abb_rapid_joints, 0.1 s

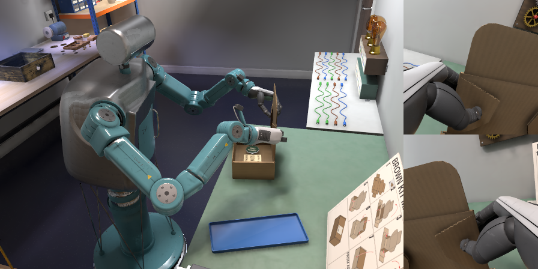R joints 66 32 -50 105 37 -55 94, 640 -46 934, 21 79 -58, 97 -26 0, 1, tips 15 40 121, 21 54 124, 5 57 124. L joints 48 22 -18 108 38 -68 68, 638 114 934, 24 -78 -57, -96 -30 0, 7, tips 15 -37 122, 21 -58 124, 4 -61 124. Torso joints 193. Base. Camera 569 -1071 1582, -16 84 -52, 99 13 -8
T_ROB_R: MoveAbsJ [66.0,32.4,-50.1,104.8,36.7,-54.6,93.5], vmax, fine, tool0;
T_ROB_R: g_MoveTo 0.6;
T_ROB_R: Set_thumb [15.2,39.8,121.4];
T_ROB_R: Set_index [21.5,53.8,123.7];
T_ROB_R: Set_middle [5.5,57.0,123.6];
T_ROB_L: MoveAbsJ [47.7,22.1,-18.3,107.8,37.6,-68.0,67.9], vmax, fine, tool0;
T_ROB_L: g_MoveTo 7.4;
T_ROB_L: Set_thumb [14.7,-37.3,121.9];
T_ROB_L: Set_index [21.2,-58.2,123.5];
T_ROB_L: Set_middle [4.0,-61.4,123.8];
Set_torso [192.6];
Set_base [0.0,0.0,0.0];

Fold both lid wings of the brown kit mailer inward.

T_ROB_R: MoveAbsJ [66.0,32.3,-50.1,104.8,36.5,-54.7,93.6], vmax, fine, tool0;
T_ROB_R: g_MoveTo 0.0;
T_ROB_R: Set_thumb [17.2,62.7,111.4];
T_ROB_R: Set_index [19.5,34.8,114.7];
T_ROB_R: Set_middle [4.8,46.6,118.4];
T_ROB_L: MoveAbsJ [47.7,22.1,-18.3,107.9,37.5,-68.0,68.0], vmax, fine, tool0;
T_ROB_L: g_MoveTo 0.0;
T_ROB_L: Set_thumb [15.8,-45.8,119.7];
T_ROB_L: Set_index [20.2,-51.7,121.5];
T_ROB_L: Set_middle [4.0,-57.0,122.7];
Set_base [0.0,0.2,0.0];
